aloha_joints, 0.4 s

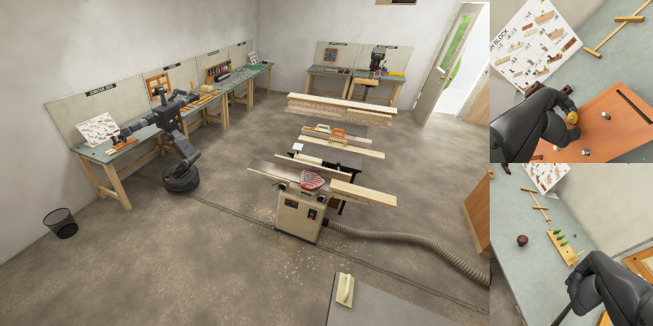R joints 80 104 -69 117 107 -62 -16, 336 -430 1067, 0 0 -100, 88 47 0, 0, tips 21 44 80, 17 48 125, 6 44 75, -10 40 67, -22 38 60. L joints 90 91 -109 121 55 -41 40, 383 393 904, -1 0 -100, -100 9 1, 28, tips 15 -25 124, 24 -69 125, 7 -69 125, -10 -40 65, -21 -39 59. Torso joints 320. Base. Camera -1996 1817 2289, 37 -71 -59, -89 -45 -1
[1.564, 1.595, -1.898, 2.117, 0.968, -0.723, 0.697, 0.30, 0.015, -0.025, 0.124, 0.024, -0.069, 0.125, 0.007, -0.069, 0.125, -0.010, -0.040, 0.065, -0.021, -0.039, 0.059, 1.405, 1.817, -1.209, 2.040, 1.868, -1.086, -0.285, 0.00, 0.021, 0.044, 0.080, 0.017, 0.048, 0.125, 0.006, 0.044, 0.075, -0.010, 0.040, 0.067, -0.022, 0.038, 0.060, 0.320, 0.000, 0.000, 0.000]

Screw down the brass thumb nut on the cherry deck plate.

[1.574, 1.436, -1.936, 2.216, 0.647, -1.220, 1.614, 0.22, 0.015, -0.029, 0.124, 0.023, -0.066, 0.125, 0.007, -0.066, 0.125, -0.010, -0.040, 0.066, -0.022, -0.039, 0.060, 1.402, 1.817, -1.215, 2.041, 1.867, -1.079, -0.287, 0.00, 0.021, 0.044, 0.080, 0.018, 0.049, 0.125, 0.006, 0.044, 0.075, -0.010, 0.040, 0.067, -0.022, 0.038, 0.060, 0.322, 0.000, 0.000, 0.000]
